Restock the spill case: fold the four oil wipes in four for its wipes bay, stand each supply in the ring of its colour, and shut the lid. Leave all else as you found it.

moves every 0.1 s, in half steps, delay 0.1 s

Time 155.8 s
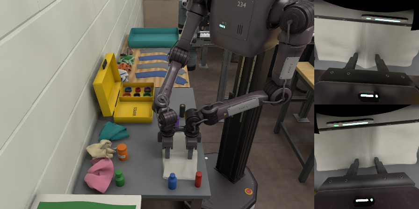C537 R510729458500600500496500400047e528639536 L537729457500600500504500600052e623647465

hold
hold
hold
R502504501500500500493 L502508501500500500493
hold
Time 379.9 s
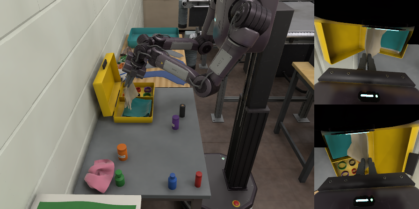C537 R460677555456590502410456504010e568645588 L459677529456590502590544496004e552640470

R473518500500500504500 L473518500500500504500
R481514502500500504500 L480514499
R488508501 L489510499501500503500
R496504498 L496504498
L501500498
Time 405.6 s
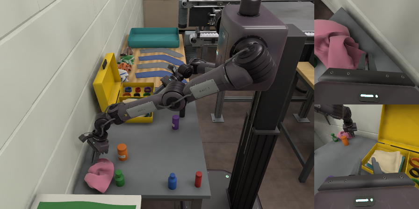C537 R497695532423542451446500584030e615662530 L425728445472593477437500578006e518636444

hold
L507506499
hold
hold
hold
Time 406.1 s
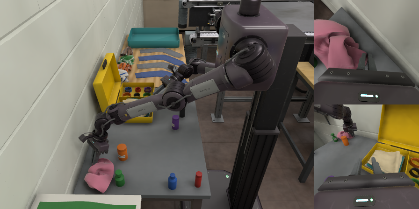C537 R497695532423542451446500584030e615662530 L425728445472593477437500578006e518636444

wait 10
L507502499
L509500500e515522497
Le513520496
hold
L507500499500502500495
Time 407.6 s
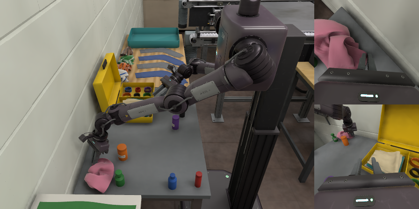C537 R497695532424542451446500584030e615663530 L425728445472593477437500578006e520640444

hold
hold
hold
hold
hold
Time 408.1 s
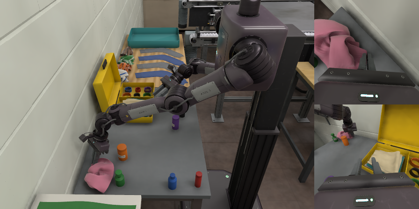C537 R497695532424542451446500584030e615663530 L425728445472593477438501578002e520640444

hold
L506486496
L509472496
L510458494501498503500
L513450493500498504500
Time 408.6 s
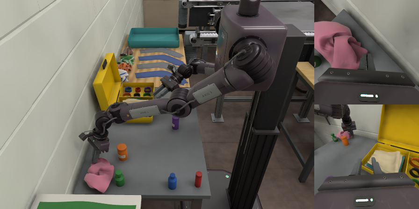C537 R497695532424542451446500584030e615663530 L426726445472593477438500578002e523644444

L511448492501500507500
L509448491501500507500
L510448489504498506500
L508446488504498506500
L509448487504500506500
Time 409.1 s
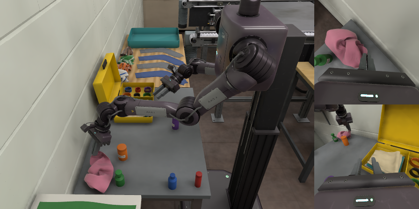C537 R497695532424542451446500584030e615663530 L428712443467592479437495578002e531652442

L508448488504500506500
L509448487504498506500
L509448487504498506500
L510450485504500506500
L507450486504500506500
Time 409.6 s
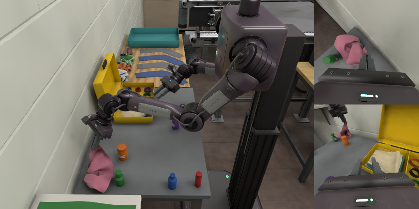C537 R497695532424542451446500584030e615663530 L430697440461590482437488577002e535656437

L507452486504498506500e497498489
L507458486502498505500
L505470489503500504500
L502480492501500503500
L502488496
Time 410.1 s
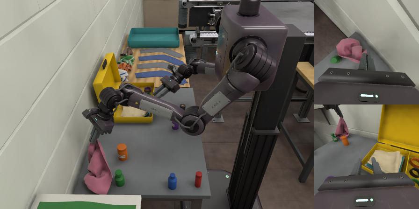C537 R497695532424542451446500584030e615662530 L431686436456589485438482576002e535657432

hold
L503498499
hold
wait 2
R503494499 L503494499
R503484499e496486503 L503482499e500484504
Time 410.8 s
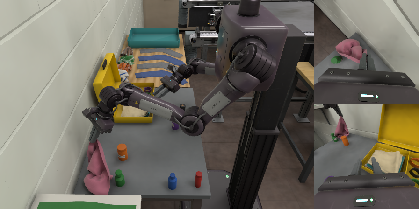C537 R497695532424542451446500584030e615662530 L431685436456588484437482576002e535656431

R503468499e496468503 L503466499e500466504
R503454499e496460503 L503454499e499456502
R503446499e496460503 L503446499e495454497
R503450499e496462503 L503448499e496456500
R500460500e496462503 L503458499e498460504
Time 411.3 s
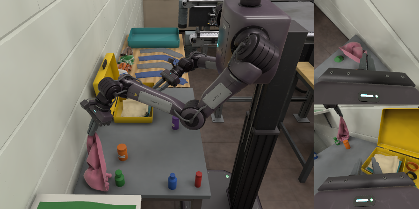C537 R497684532424542451446500584030e615654530 L431673436456588484437482576002e534648430

R500460500e495462502 L503462499e500460504
R501458498e496462500 L502458501e500458504
R503462499e497462501 L502460501e500460504
R503472499e496462500 L503470499e505464512
R503486499e496478500 Le505478512
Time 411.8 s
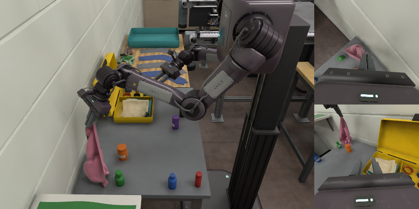C537 R497674532424542451446500584030e615643530 L431663436456588484437482576002e534637430

hold
hold
hold
hold
hold
hold
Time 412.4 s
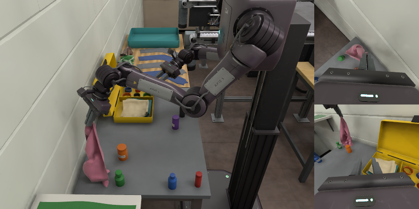C537 R497673532424542451446500584030e615640529 L431662436456588484437482576002e535634431

hold
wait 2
Le505504482
Le510508467
Le512508468
Le512508477
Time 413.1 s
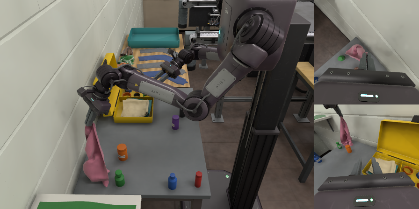C537 R497673532424542451446500584030e615640529 L431662436456588484437483576002e536635427

Le510506480
Le509504482
Le508504484
Le506502485
hold
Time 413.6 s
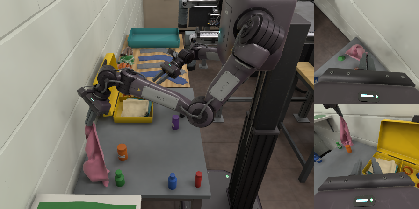C537 R497673532424542451446500584030e615640529 L431662436456588484437483576002e538636420

Le501500489
hold
Le497496489
hold
Le491492491
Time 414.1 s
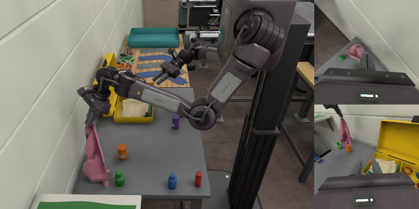C537 R497673532424542451446500584030e615640529 L431662436456588484437483576002e539636417

Le487490491
Le485488490
Le483486494
L503484499504500505500
L503470499506498510500
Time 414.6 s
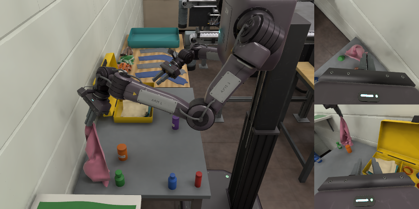C537 R497673532424542451446500584030e615640529 L431662436456588484437482576002e536634414

L504452500508496515500
L505438498510496521500
L504430500511496523500
L504432500511494523500e507502486
L503432499512494524500
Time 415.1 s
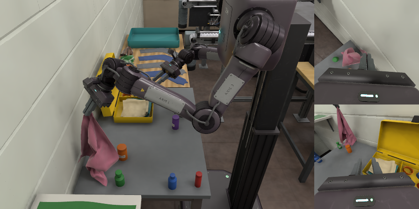C537 R497673532424542451446500584030e615640529 L432649436443581490439467572002e541636412

L503436499513494522500
L506438501515494519500
L508436502518494518500
L509438505523494516500
L508440506527496514500
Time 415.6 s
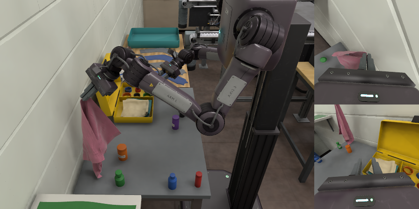C537 R497673532424542451446500584030e615640530 L433630436427569497444443560002e544638412

L509442505525496513500
L509444505525494513500
L509444505525494513500
L510444503525494513500
L510448503524494510500
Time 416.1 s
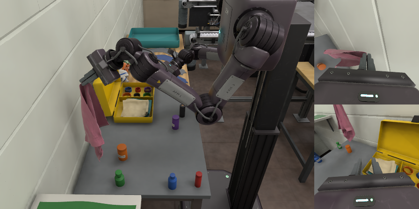C537 R497673532424542451446500584030e615640530 L435614437419558510450424541002e545640428

L510456503522496509500
L507466504518496509500
L505474503512496508500
L504486500
L504494497502500501500
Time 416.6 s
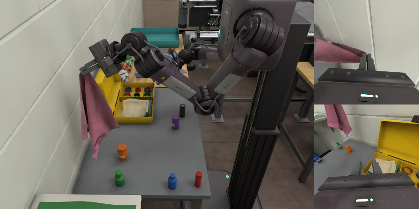C537 R497673532424542451446500584030e615640529 L436605438415550515455415526002e545639440

hold
hold
hold
hold
hold
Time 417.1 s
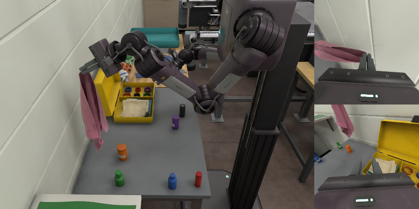C537 R497673532424542451446500584030e615640530 L436604438415550516455415526002e545639441

L502498501
hold
hold
hold
hold
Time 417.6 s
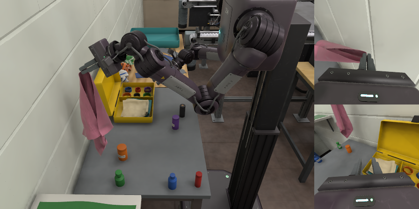C537 R497673532424542451446500584030e615640530 L436604438415550516455415526002e545639440

hold
hold
hold
hold
hold
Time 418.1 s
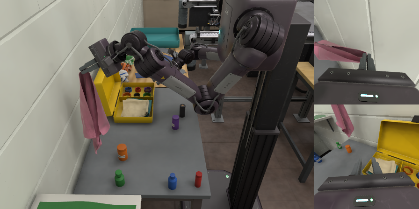C537 R497673532424542451446500584030e615640530 L436604438415550516455415526002e545639440

hold
hold
hold
hold
hold
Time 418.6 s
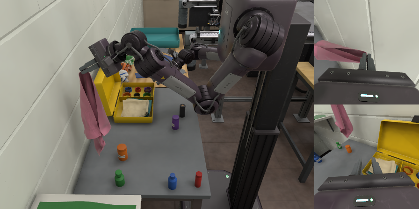C537 R497673532424542451446500584030e615640530 L436604438415550516455415526002e545639440

hold
hold
hold
hold
hold
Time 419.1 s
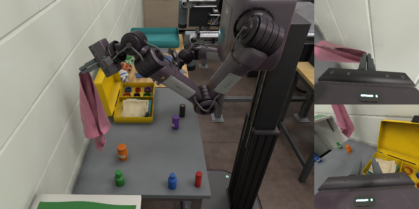C537 R497673532424542451446500584030e615640530 L436604438415550516455415526002e545639440

hold
hold
hold
hold
hold
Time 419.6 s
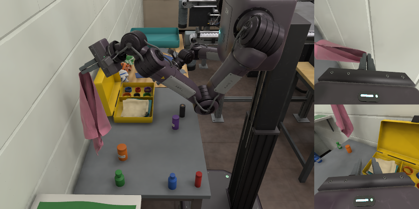C537 R497673532424542451446500584030e615640530 L436604438415550516455415526002e545639440

hold
hold
hold
hold
hold
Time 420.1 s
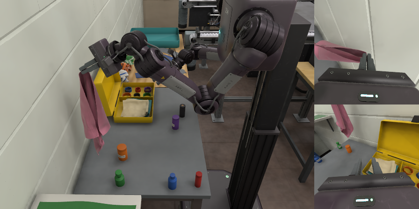C537 R497673532424542451446500584030e615640530 L436604438415550516455415526002e545639440

hold
hold
hold
hold
hold
